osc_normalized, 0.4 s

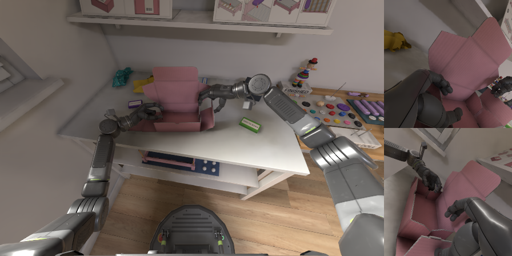R 564 -74 109, 13 36 -92, 31 87 38, 62, tips 14 7 124, 23 84 125, 6 84 125, -10 40 66, -22 39 59. L 562 151 68, 2 -98 -21, -99 1 -13, 36, tips 24 -24 124, 23 -74 125, 10 -76 125, -10 -41 65, -21 -39 59. Base. Head 0 46. Camera 127 -2 516, 61 0 -79, 0 -100 0

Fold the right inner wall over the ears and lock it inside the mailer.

[0.003, 0.415, 0.084, -0.005, 0.001, 0.000, -0.22, 0.006, 0.004, 0.006, 0.000, 0.000, 0.000, 0.000, 0.000, 0.000, 0.000, 0.000, 0.000, 0.000, 0.000, 0.000, 0.000, 0.002, 0.000, 0.000, 0.000, 0.000, 0.19, 0.000, 0.000, 0.000, 0.000, 0.000, 0.000, 0.000, 0.000, 0.000, 0.000, 0.000, 0.000, 0.000, 0.000, 0.000, 0.000, 0.000, 0.000, 0.000, 0.000]
